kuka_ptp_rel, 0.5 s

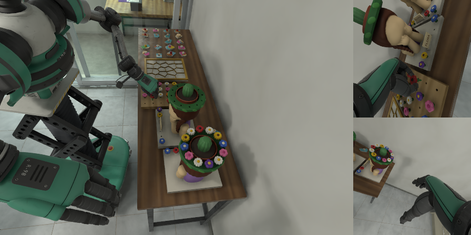R joints 2 71 47 114 79 -103 10, 367 -461 455, 0 0 -100, 100 0 0, 96, tips 15 -12 123, 21 106 124, 4 106 125, -13 107 122, -28 104 102. L joints 39 58 -72 127 11 -69 44, 404 164 96, 15 30 -94, -90 44 0, 10, tips 15 -29 124, 15 -66 125, 7 -43 69, -10 -40 62, -21 -40 56. Torso joints 315. Base. Camera 510 -557 814, 4 63 -77, 99 6 10

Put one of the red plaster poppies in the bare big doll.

R: PTP_REL {A1 0.12, A2 0.14, A3 0.11, A4 0.05, A5 0.15, A6 -0.14, A7 0.13}
L: PTP_REL {A1 5.30, A2 -20.00, A3 -2.27, A4 -5.25, A5 -1.10, A6 -14.11, A7 -0.97}
L: GRIP(0.0)
L: SET_middle({middle_x 0.1, middle_y -0.1, middle_z -3.7})
L: SET_ring({ring_x 0.1, ring_y -0.9, ring_z -4.4})
L: SET_little({little_x -0.7, little_y -0.8, little_z -2.8})
SET_torso({t1 -1.0})
